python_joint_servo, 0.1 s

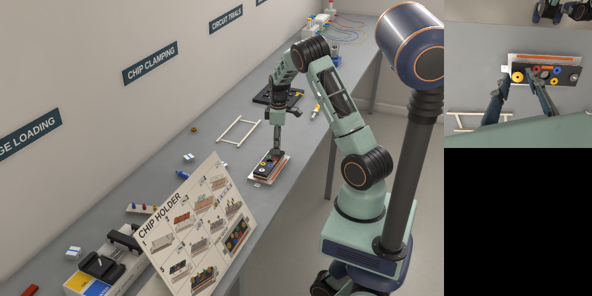R joints 24 39 -21 97 17 48 109, 429 -329 72, -1 0 -100, -32 95 1, 41. Torso joints 388. Base. Camera -97 1028 1011, 42 -73 -55, -88 -48 -4
arm.servo_j([0.418, 0.675, -0.367, 1.695, 0.304, 0.837, 1.900])
arm.gripper.move(0.041)
torso.move(0.388)
base.move(0.000, 0.000, 0.000)

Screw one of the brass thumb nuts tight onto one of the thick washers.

arm.servo_j([0.498, 0.657, -0.254, 1.696, 0.202, 0.822, 1.508])
